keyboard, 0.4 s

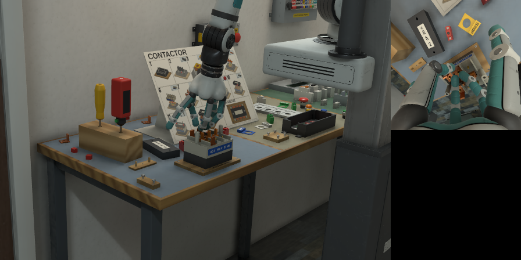R 33 441 1440, -14 98 11, 74 17 -65, 13, tips 0 -16 147, 93 -30 144, 9 11 146, -9 10 145, -94 -31 143. Base. Camera 548, 1 30 95, 100 -4 0

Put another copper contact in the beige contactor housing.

> a17 r71 w33 k2 e12 z2 index 15 -5 -10 ring 0 1 1 little -12 -4 -9
